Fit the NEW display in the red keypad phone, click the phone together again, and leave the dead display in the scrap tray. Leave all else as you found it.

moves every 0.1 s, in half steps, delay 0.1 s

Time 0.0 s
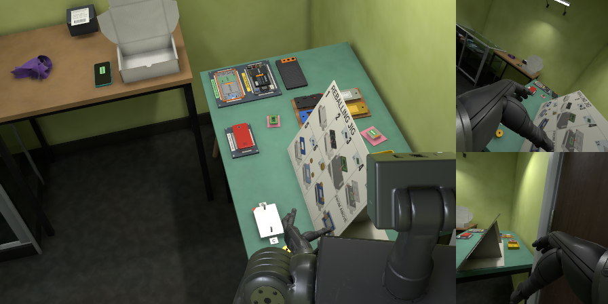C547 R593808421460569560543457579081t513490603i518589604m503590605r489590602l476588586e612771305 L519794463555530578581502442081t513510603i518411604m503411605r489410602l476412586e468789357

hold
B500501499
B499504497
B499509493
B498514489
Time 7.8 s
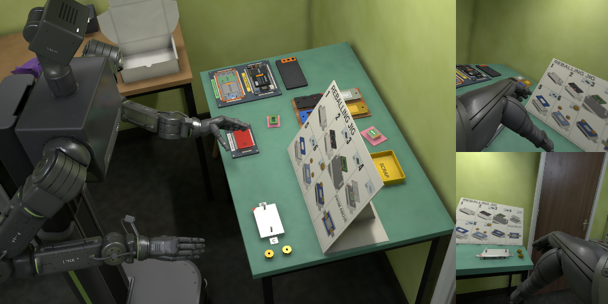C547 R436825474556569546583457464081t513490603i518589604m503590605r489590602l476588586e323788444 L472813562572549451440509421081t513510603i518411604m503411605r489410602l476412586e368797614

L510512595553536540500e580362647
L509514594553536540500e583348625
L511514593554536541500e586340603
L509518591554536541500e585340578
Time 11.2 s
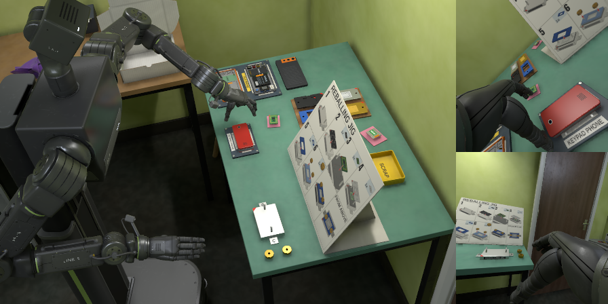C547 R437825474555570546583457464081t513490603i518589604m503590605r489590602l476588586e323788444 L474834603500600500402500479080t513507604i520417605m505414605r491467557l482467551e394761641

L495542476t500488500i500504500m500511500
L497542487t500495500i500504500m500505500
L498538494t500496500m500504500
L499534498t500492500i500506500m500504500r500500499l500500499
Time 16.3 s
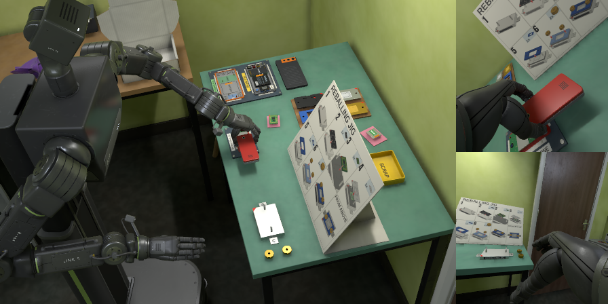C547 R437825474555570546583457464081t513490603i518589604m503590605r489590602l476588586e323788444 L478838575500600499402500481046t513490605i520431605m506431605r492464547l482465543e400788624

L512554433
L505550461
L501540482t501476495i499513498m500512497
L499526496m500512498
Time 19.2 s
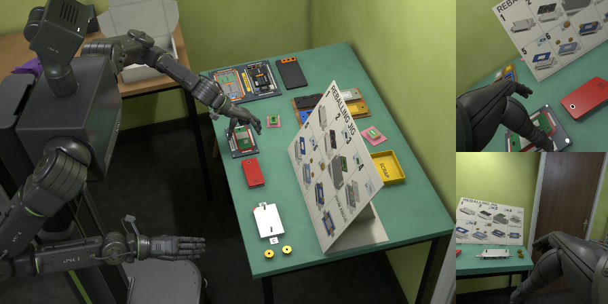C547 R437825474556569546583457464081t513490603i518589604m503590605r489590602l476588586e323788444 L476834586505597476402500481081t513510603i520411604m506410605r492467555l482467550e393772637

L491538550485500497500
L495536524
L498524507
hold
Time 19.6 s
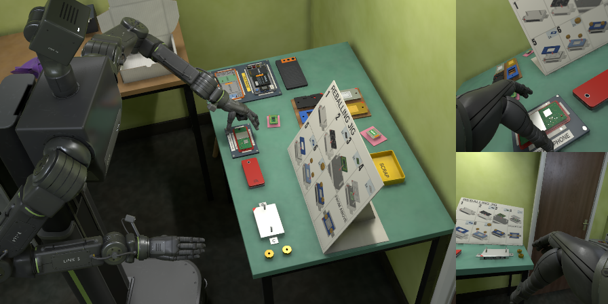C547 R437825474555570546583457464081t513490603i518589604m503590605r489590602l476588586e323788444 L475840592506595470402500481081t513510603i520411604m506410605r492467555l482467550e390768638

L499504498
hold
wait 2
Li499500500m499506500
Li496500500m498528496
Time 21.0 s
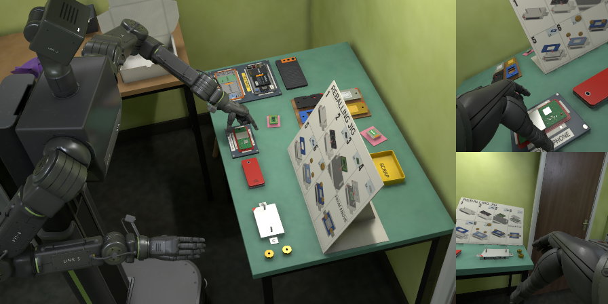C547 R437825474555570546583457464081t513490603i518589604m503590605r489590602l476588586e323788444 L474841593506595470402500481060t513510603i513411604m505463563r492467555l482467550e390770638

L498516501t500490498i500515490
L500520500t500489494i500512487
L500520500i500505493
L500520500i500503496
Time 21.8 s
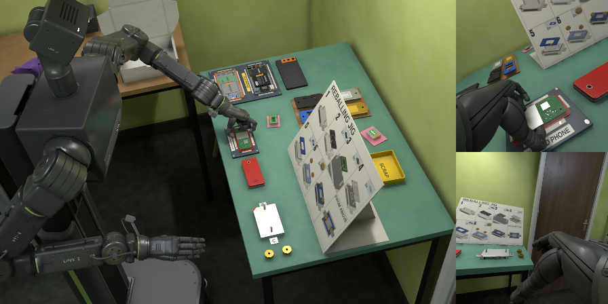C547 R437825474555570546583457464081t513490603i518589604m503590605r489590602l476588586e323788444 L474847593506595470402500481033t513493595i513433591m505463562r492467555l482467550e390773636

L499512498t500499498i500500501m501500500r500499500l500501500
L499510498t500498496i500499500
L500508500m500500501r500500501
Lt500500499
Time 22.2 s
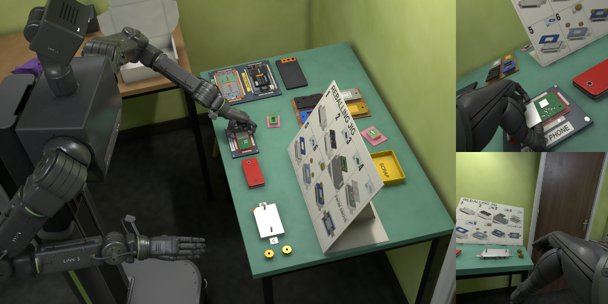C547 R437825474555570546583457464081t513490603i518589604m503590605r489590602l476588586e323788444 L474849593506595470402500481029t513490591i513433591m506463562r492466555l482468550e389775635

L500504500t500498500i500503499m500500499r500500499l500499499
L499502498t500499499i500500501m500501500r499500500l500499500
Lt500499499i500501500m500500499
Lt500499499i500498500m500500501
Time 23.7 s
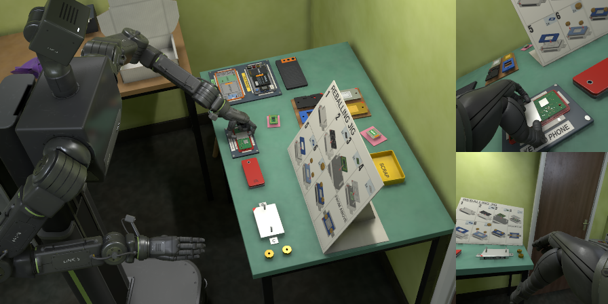C547 R437825474556570546583457464081t513490603i518589604m503590605r489590602l476588586e323788444 L474849593506595470402500481023t513486591i513437592m505463558r492466552l482467547e389776635

Lr500500498
Lr500499498l500499499
L500498497
L500496497
L500494497
L500492500
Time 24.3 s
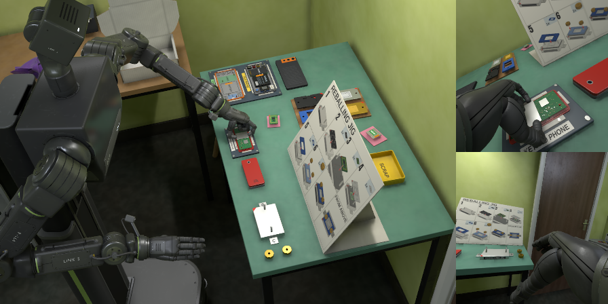C547 R437825474555570546583457464081t513490603i518589604m503590605r489590602l476588586e323788444 L474849593506595470402500481023t513486591i514437592m505463556r492465550l482466545e389776635

L499490498
L499486498
L499482498
L499478498
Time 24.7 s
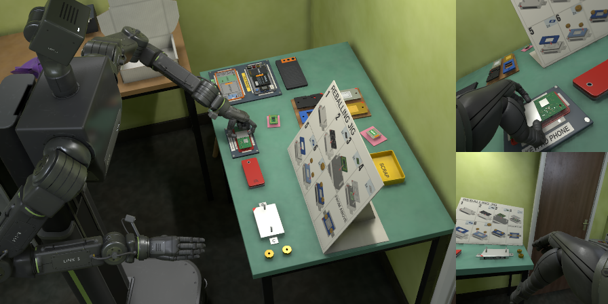C547 R437825474555570546583457464081t513490603i518589604m503590605r489590602l476588586e323788444 L474848593506595470402500481023t514486591i514437592m505463556r492465550l482466545e389775635

L515474496500500503500
L543472490
L576480487
L606494484
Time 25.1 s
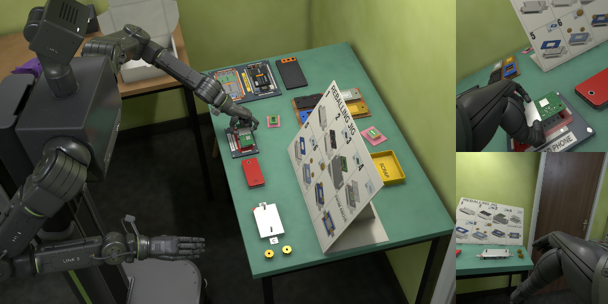C547 R437825474556570546583457464081t513490603i518589604m503590605r489590602l476588586e323788444 L480843592505595470402499481023t514486591i514437592m505463556r492465550l482466545e394774635

L612516485t500497499i500504499
L600538486i500505499l500500499
L570548489t500496499m500499499r500499499
L538544494t500495499i501506498m500499498r500499498l500499498
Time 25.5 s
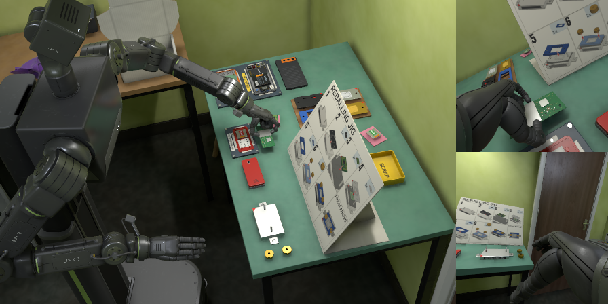C547 R437825474555570546583457464081t513490603i518589604m503590605r489590602l476588586e323788444 L495847590504595469402498481023t514486591i513437592m505463556r492465550l482466545e403781629

L515532496i501507498
L504520499t500494498i501508497m500500498
L500514500t500496499i501506498r499499499
Lt500498499i501504499m500501500
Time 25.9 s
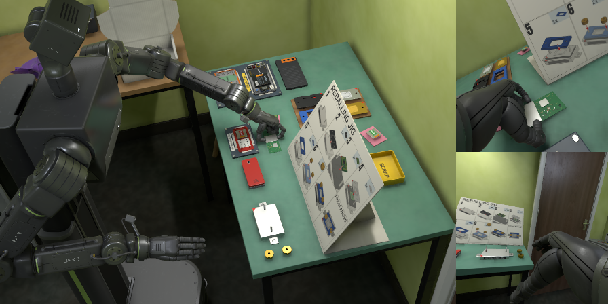C547 R437825474555570546583457464081t513490603i518589604m503590605r489590602l476588586e323788444 L499853590505595470402499481023t514486591i513437592m505462553r492464548l482465543e407786623

L499504498m500500502r500501501l500501501
Lt499498499m500500502
Lm500500502r500501502
Ll501500501
Lt499497499i500505499
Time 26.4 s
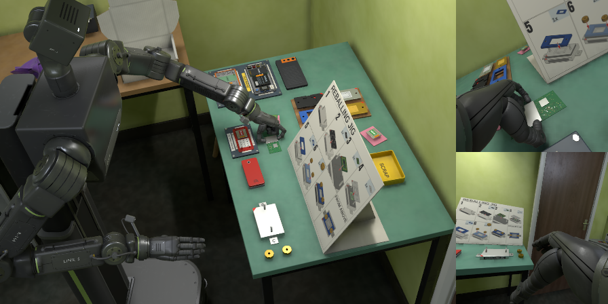C547 R437825474555570546583457464081t513490603i518589604m503590605r489590602l476588586e323788444 L499853590505595470402499481023t514486591i514437592m505463555r492465549l482466544e407786623

Lt499496499m500500499r500499499
Lt500497499l500500499
Lt500499500i500502500r500500499
L497500500t500501500i500499500m500500501r500501501l500500501
Lt500502500i500498500l500500501
Lt499502500i500497500
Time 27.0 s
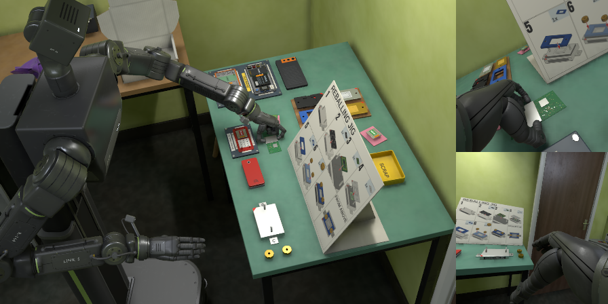C547 R437825474555570546583457464081t513490603i518589604m503590605r489590602l476588586e323788444 L499853590505595470402499481025t513487591i514436591m505463556r492465550l482466545e407786623

L499498498t500502500i500497500
Lm500500502r500500502l500500501
Lm500501504r500501504
L500496500m500500505r500501504l500500501
L500492500m500500504l501502503
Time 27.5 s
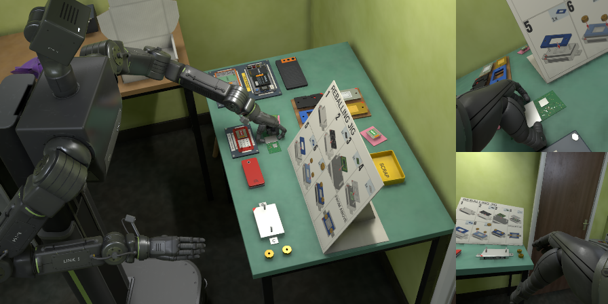C547 R437825474555570546583457464081t513490603i518589604m503590605r489590602l476588586e323788444 L499853589505595470402499481028t513489591i514433591m505464559r492466553l481466546e407786623

L497484500t500497499i500503500m500500503r500500502l501502504
L488460501i500502499m500500501
L475438507503500500500t500494499i500505499m500500499r500500499l500499500
L448426515t500499500i500501500m500500501r500500501l500500501e464440555
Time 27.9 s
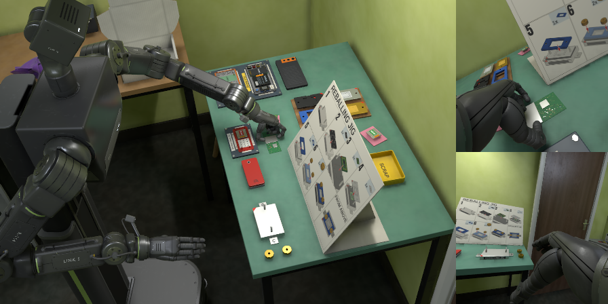C547 R437825474555570546583457464081t513490603i518589604m503590605r489590602l476588586e323788444 L498849590505595470402499481024t513486590i514436591m505463562r492466555l482468550e405784626

L421428523506500501500t500499500i500502500m499500500r500499500l500499500
L401444528506500501500t500501501i500499501m500500501r500500501l500500501
L390466531506502501500t499500500i500502500
L404502523t500500501i500499500
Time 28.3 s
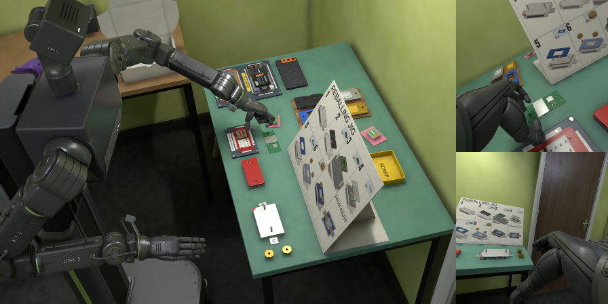C547 R437825474555569546583457464081t513490603i518589604m503590605r489590602l476588586e323788444 L485839594505596473402500480022t513485591i514437591m505464562r492466555l482467550e396771637

L427532516503502500500t501500500
L456542509t501500500
L478536504501500502500
L491524502
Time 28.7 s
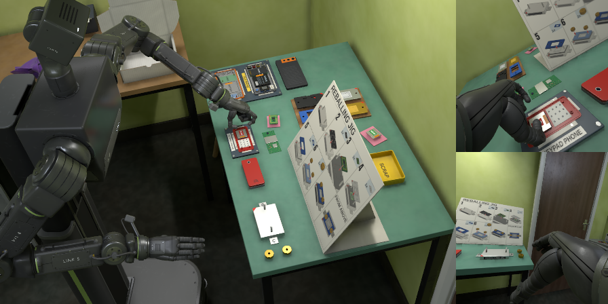C547 R437825474556569546583457464081t513490603i518589604m503590605r489590602l476588586e323788444 L474842597505596474402500481022t514485591i514437591m505464563r492466556l482467550e391767639

L497516500
hold
L499504498
hold
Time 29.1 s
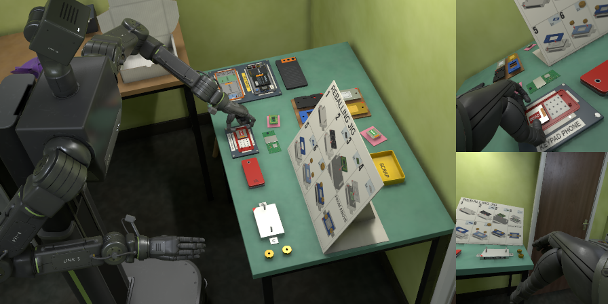C547 R437825474555570546583457464081t513490603i518589604m503590605r489590602l476588586e323788444 L474846597505597474402500481022t514485591i514436591m505464563r492466556l482467550e390769638

hold
hold
L499510498
L498520497
L498522497
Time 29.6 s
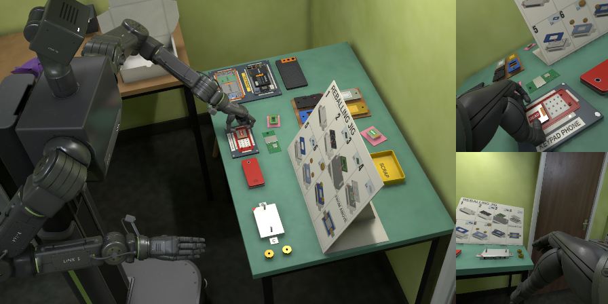C547 R437825474555570546583457464081t513490603i518589604m503590605r489590602l476588586e323788444 L473847597505597474402500481022t514485591i514436591m505464563r492466556l482467550e390771637

L499518496
L499514498
L500510500
hold
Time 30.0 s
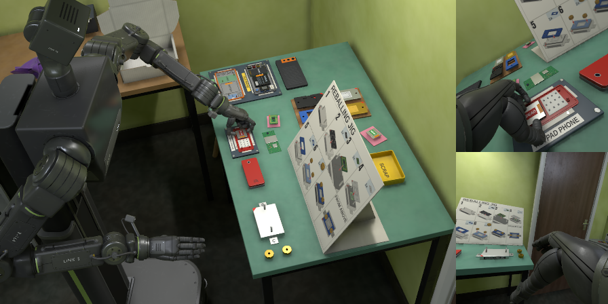C547 R437825474555570546583457464081t513490603i518589604m503590605r489590602l476588586e323788444 L473850597504597474402500481022t514485591i514436591m505464563r492466556l482467550e390773636

hold
hold
Lt500497500i500502501
Lt500495500i500505501
hold
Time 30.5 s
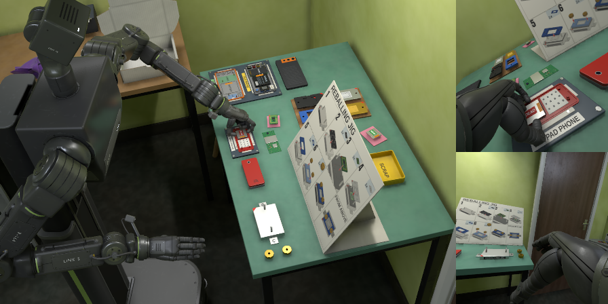C547 R437825474555570546583457464081t513490603i518589604m503590605r489590602l476588586e323788444 L473850597505597474402500481020t514483591i514438592m505464563r492466556l482467550e390773636

Lt500497500i501505500
Lt500500499i501502499
Lt500497498i501505498m500500498r500500498l500500499
Lt500494498i501507497m500500497l501500498
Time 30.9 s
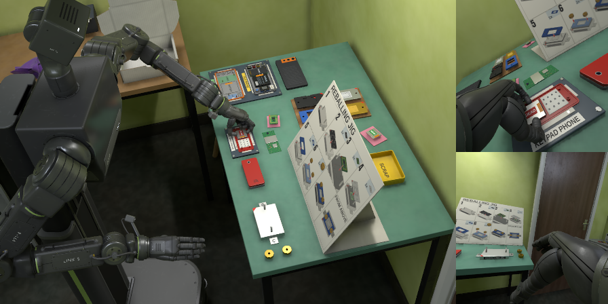C547 R437825474555570546583457464081t513490603i518589604m503590605r489590602l476588586e323788444 L473850597505597475402500481018t514482591i514440592m505464563r492466556l482467550e390773636

Lr500500497
Lt501492498i501508497m500500497l501500498
Lr500500498l501500498
Lm500500497r500500498l500500498
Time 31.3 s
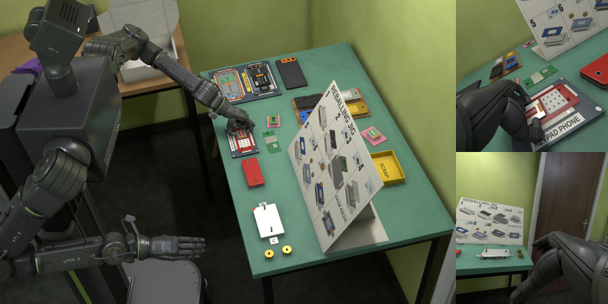C547 R437825474555570546583457464081t513490603i518589604m503590605r489590602l476588586e323788444 L473850597505597474402500481018t514482591i514440592m505463558r492466552l483467547e390773636

Lr500500498l500500498
hold
Lm500500498r500500498l500500498
hold
L499498498
L499496498m500499498r500499498l500499499
L499494498
L499492498
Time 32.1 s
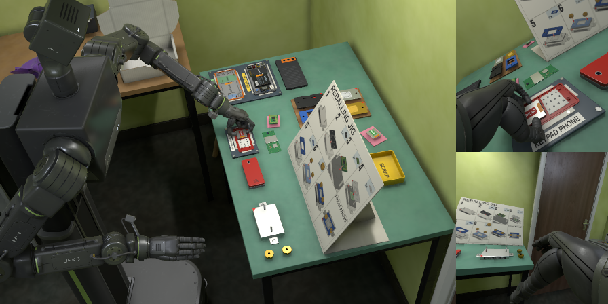C547 R437825474555570546583457464081t513490603i518589604m503590605r489590602l476588586e323788444 L473850597504597474402500481018t514482591i514440592m505463554r492466548l482466544e390773636

L499488498
L500484497
L500480497r499499499l500499499
L499474498
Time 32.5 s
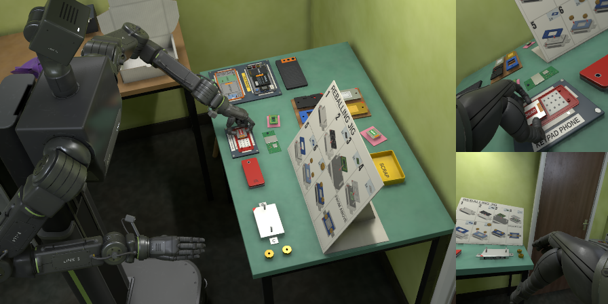C547 R437825474556570546583457464081t513490603i518589604m503590605r489590602l476588586e323788444 L473848597505597474402500481018t514482591i514440592m505462553r492466548l482466543e390771637

L500460500499504496500
L503436498493510488500
L520424493488516481500
L541422484485520477500
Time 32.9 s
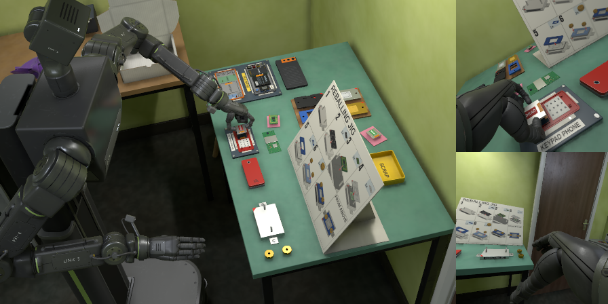C547 R437825474555570546583457464081t513490603i518589604m503590605r489590602l476588586e323788444 L474841597508596473401503484018t514482591i514440592m505462553r491465547l482465543e390764640

L562444475483522475500
L575474473483520475500
L567496476487516480500
L543502484
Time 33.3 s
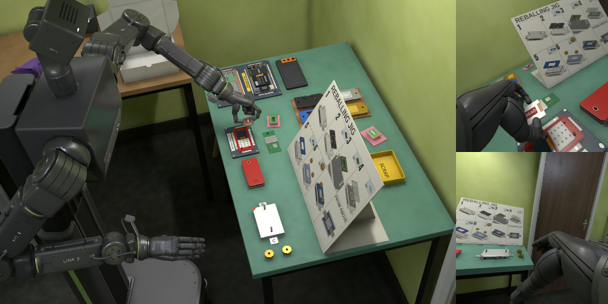C547 R437825474556570546583457464081t513490603i518589604m503590605r489590602l476588586e323788444 L484833593516591463401515495018t514482591i514440592m505462553r491465547l482465543e395765639

hold
hold
hold
hold
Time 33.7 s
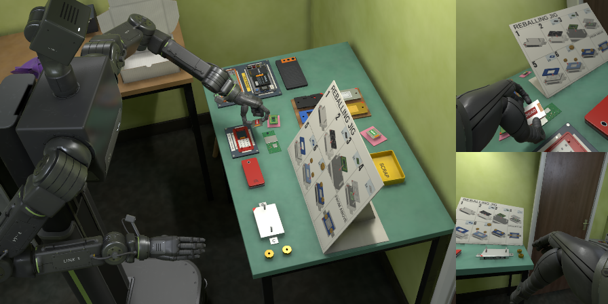C547 R437825474555570546583457464081t513490603i518589604m503590605r489590602l476588586e323788444 L488833592518590460402519497018t514482591i514440592m505462553r491465547l482465543e397766638

hold
B503504497
B508512492
B515520487
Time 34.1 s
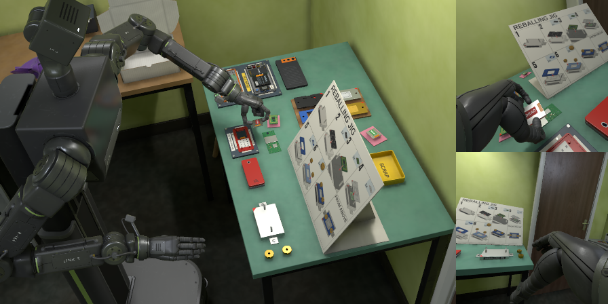C547 R437825474556569545582457463081t513490603i518589604m503590605r489590602l476588586e324788446 L490832592518590460402519498018t514482591i514440592m505462553r491465547l482465543e400766640

B521528482
B526535477
B530541473
L503502500 B533545469
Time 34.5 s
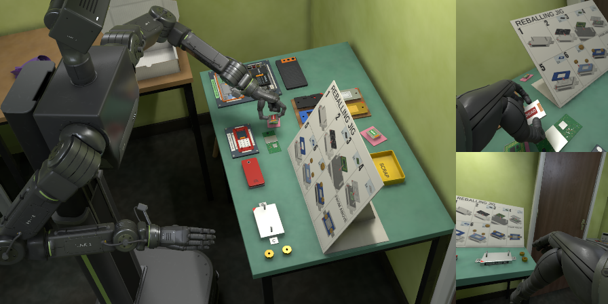C547 R445825482559569542580457459081t513490603i518589604m503590605r489590602l476588586e329788458 L504833597516590459402519504018t514482591i514440592m505462553r491465547l482465543e413766648

B536549467
B539552465
B540553464
B540553464
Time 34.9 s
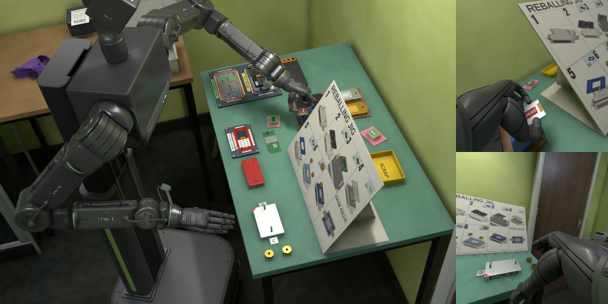C547 R460825495563569536576457451081t513490603i518589604m503590605r489590602l476588586e341788481 L530833602512590458403519514018t514482591i514440592m505462553r491465547l482465543e444766662

B539552465
B538549466
B535545469
B530541472
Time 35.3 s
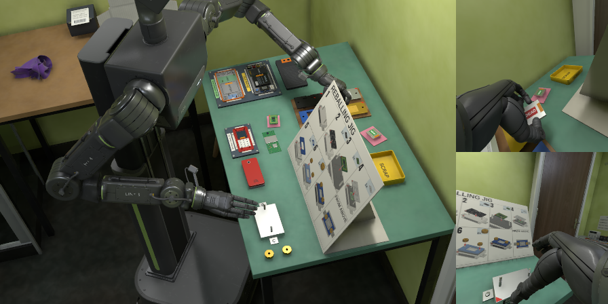C547 R478825507566570528569457442081t513490603i518589604m503590605r489590602l476588586e360788510 L561833605506590456405519525018t514482591i514440592m505462553r491465547l482465543e487766675

B526536476
B521529481
B515521486
B509513491
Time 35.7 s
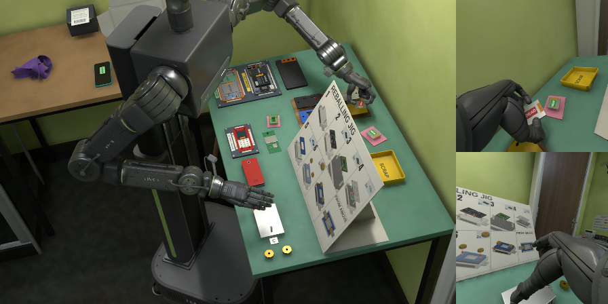C547 R488825512568570524566457438081t513490603i518589604m503590605r489590602l476588586e371788523 L577834605503590456407519531018t514482591i514440592m505462553r491465547l482465543e507766680

hold
hold
hold
hold
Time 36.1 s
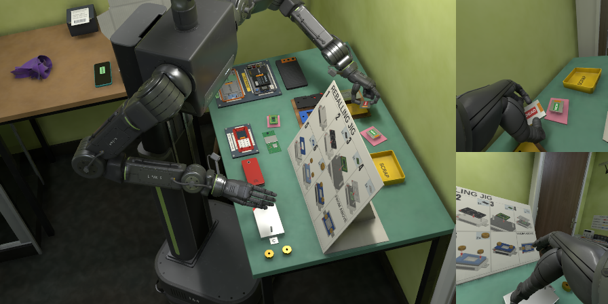C547 R488825512568569523565457438081t513490603i518589604m503590605r489590602l476588586e371788524 L578833605503590456407519532018t514482591i514440592m505462553r491465547l482465543e509767680

hold
hold
hold
hold
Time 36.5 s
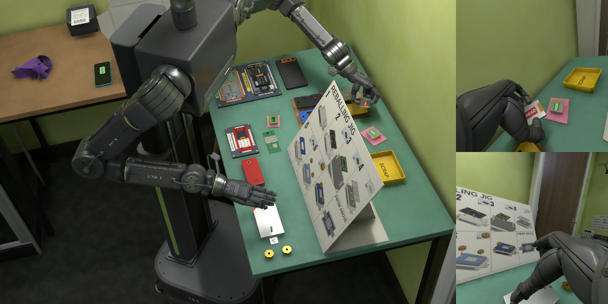C547 R489825512568570523565457438081t513490603i518589604m503590605r489590602l476588586e372788524 L578833605503590456407519532018t514482591i514440592m505462553r491465547l482465543e509766680

hold
L500508470503508500500
L502516440507518500500
L505520405511530501500
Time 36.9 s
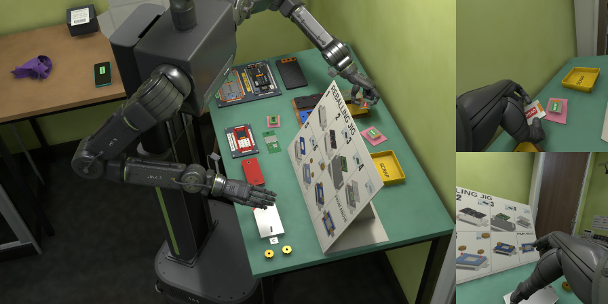C547 R488825512568570523565457438081t513490603i518589604m503590605r489590602l476588586e372788524 L578835601502590457408519535018t514482591i514440592m505462553r491465547l482465543e511768678

L507520384516540501500
L507514368517544502500
L508506363518548504500
L510500359518548504500
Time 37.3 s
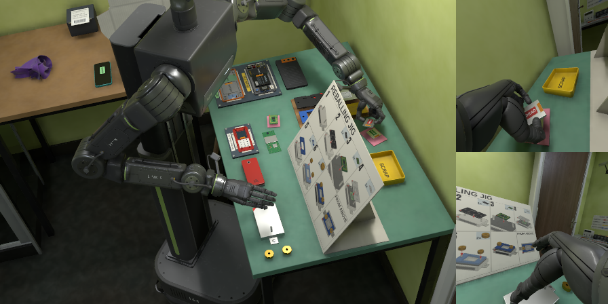C547 R489825512568570523565457438081t513490603i518589604m503590605r489590602l476588586e372788524 L579838584493593465417514554018t514482591i514440592m505462553r491465547l482465543e520772670

L509494357516548505500
L510490359515546506500
L509490364515544506500
L508502386512540506500
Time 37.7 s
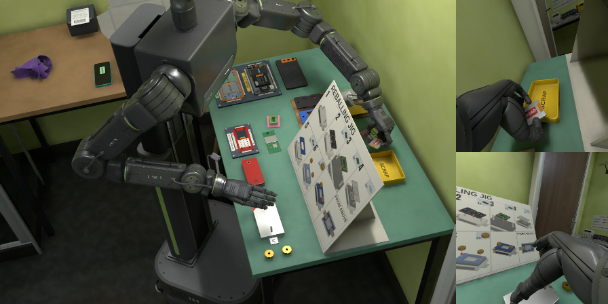C547 R489825512568570523565457438081t513490603i518589604m503590605r489590602l476588586e372788524 L581838562482596477434505575018t514482591i514440592m505462553r491465547l482465543e532776651

L505516411511532504500
L501524446507520502500
L501524474
L500518493
